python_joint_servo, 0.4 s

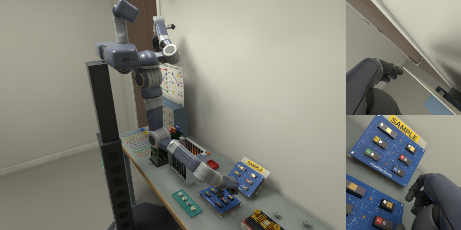R joints 71 12 4 64 47 -67 -89, 320 -528 74, 15 -2 -99, 99 -4 15, 25, tips 16 19 106, 17 75 108, 6 44 75, -10 41 65, -22 39 60. L joints -33 103 47 98 -112 -92 -3, 392 381 645, 0 0 -100, -25 -97 0, 96, tips 15 12 123, 21 -106 124, 4 -106 125, -13 -107 122, -28 -104 102. Torso joints 775. Base. Camera -238 -1166 846, 38 84 -39, 90 -43 -5
right.servo_j([1.237, 0.203, 0.062, 1.121, 0.815, -1.161, -1.546])
right.gripper.move(0.025)
right.move_thumb(0.016, 0.019, 0.106)
right.move_index(0.017, 0.075, 0.108)
right.move_middle(0.006, 0.044, 0.075)
right.move_ring(-0.010, 0.041, 0.065)
right.move_little(-0.022, 0.039, 0.060)
left.servo_j([-0.572, 1.805, 0.816, 1.713, -1.958, -1.603, -0.053])
left.gripper.move(0.096)
left.move_thumb(0.015, 0.012, 0.123)
left.move_index(0.021, -0.106, 0.124)
left.move_middle(0.004, -0.106, 0.125)
left.move_ring(-0.013, -0.107, 0.122)
left.move_little(-0.028, -0.104, 0.102)
torso.move(0.775)
base.move(0.000, 0.000, 0.000)

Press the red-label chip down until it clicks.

right.servo_j([1.279, 0.253, 0.069, 1.047, 0.838, -1.294, -1.690])
right.gripper.move(0.026)
right.move_index(0.016, 0.075, 0.108)
right.move_little(-0.021, 0.039, 0.060)
